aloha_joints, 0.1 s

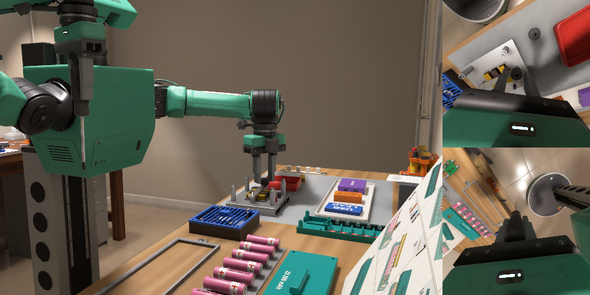R joints 155 71 -116 130 -51 106 -12, 333 -327 304, -1 0 -100, -95 32 1, 29. L joints 83 36 -81 110 86 -96 -142, 534 121 65, 0 0 -100, 57 82 0, 35. Torso joints 554. Base. Camera 877 -852 309, -43 89 -15, 90 44 -1
[1.449, 0.625, -1.420, 1.912, 1.497, -1.677, -2.477, 0.32, 2.713, 1.239, -2.023, 2.270, -0.886, 1.845, -0.208, 0.26, 0.554, 0.000, 0.000, 0.000]

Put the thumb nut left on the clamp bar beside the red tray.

[1.449, 0.625, -1.420, 1.911, 1.498, -1.677, -2.679, 0.32, 2.713, 1.239, -2.022, 2.268, -0.885, 1.846, -0.208, 0.00, 0.554, 0.000, 0.000, 0.000]
